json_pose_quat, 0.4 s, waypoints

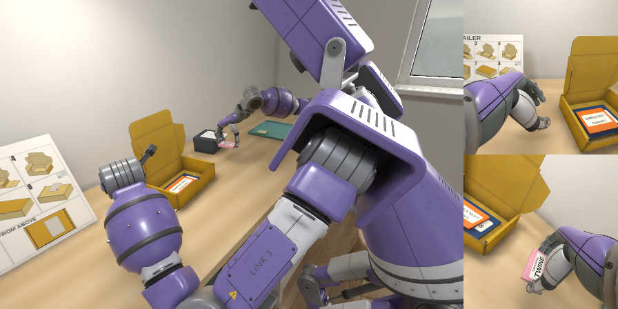R 527 -230 103, 3 0 -100, 100 2 3, 65, tips 15 4 124, 21 84 126, 4 84 125, -12 79 121. L 566 212 141, 16 -56 -81, -99 -9 -13, 32, tips 15 -23 124, 24 -70 125, 6 -70 125, -10 -40 66. Base. Camera 55 566 516, 44 -77 -45, -88 -48 -4
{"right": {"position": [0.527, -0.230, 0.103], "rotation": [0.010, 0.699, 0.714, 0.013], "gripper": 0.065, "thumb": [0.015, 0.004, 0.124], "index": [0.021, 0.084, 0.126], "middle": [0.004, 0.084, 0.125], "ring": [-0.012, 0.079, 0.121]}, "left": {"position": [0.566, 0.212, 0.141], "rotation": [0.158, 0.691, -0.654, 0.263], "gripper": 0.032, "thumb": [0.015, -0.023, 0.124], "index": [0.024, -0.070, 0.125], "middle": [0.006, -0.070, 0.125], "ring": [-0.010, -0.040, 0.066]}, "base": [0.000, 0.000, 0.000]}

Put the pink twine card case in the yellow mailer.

{"right": {"position": [0.569, -0.088, 0.104], "rotation": [0.014, 0.703, 0.711, 0.013], "gripper": 0.051, "thumb": [0.015, 0.020, 0.124], "index": [0.021, 0.075, 0.125], "middle": [0.004, 0.080, 0.125]}, "left": {"rotation": [0.159, 0.691, -0.654, 0.264], "gripper": 0.033, "middle": [0.006, -0.071, 0.125]}}
